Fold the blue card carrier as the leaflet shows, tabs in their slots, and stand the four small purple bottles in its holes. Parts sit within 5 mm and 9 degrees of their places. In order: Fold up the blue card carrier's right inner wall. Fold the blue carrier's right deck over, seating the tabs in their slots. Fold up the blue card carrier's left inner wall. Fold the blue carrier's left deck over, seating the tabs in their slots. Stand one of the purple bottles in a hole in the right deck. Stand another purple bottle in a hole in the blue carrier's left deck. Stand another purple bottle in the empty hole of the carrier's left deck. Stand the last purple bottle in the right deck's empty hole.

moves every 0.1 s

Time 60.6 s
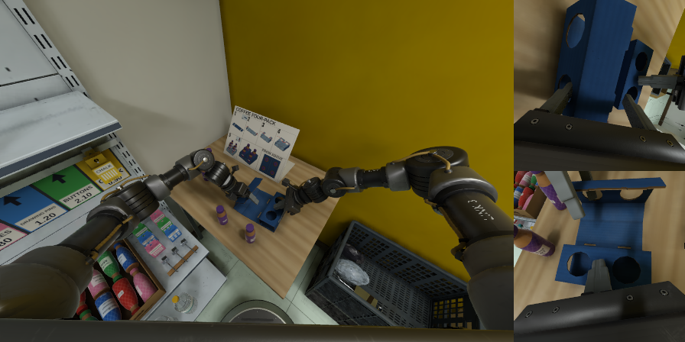C547 R522668352439578515523499597000e606574317 L494666358554584497574450455083e416603315 E501547

L515506492492500487500
L509506495495500492500
L504503498498500496500
hold
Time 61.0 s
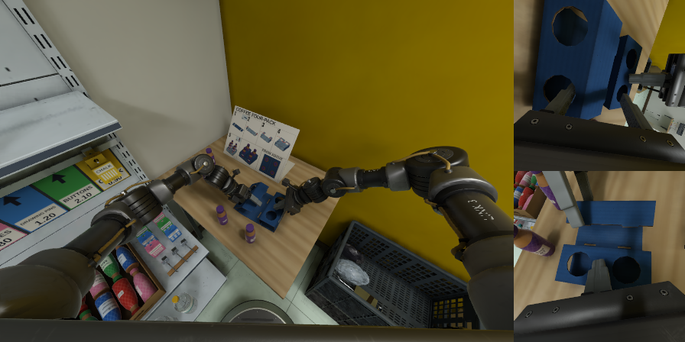C547 R522668352439578515523500597000e606574317 L498667355564576492567438459080e417605314 E501547

hold
L499500501496500494490
L497500502492500488460
L496500503490500485460
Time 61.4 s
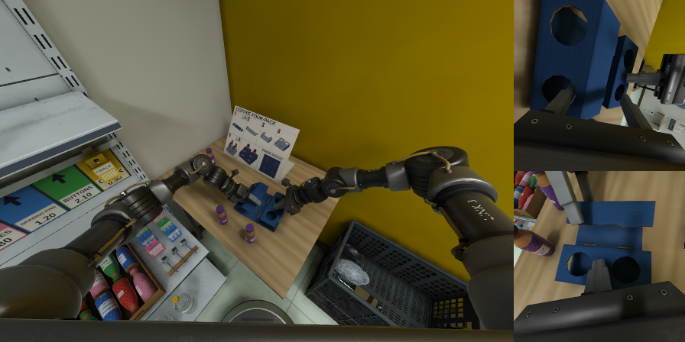C547 R522668352439578515523499597000e606574317 L498667356570570488562432462076e418606314 E501547

L496501503491500486460
L497502503495500491460
L497504502498500497461
L497505502
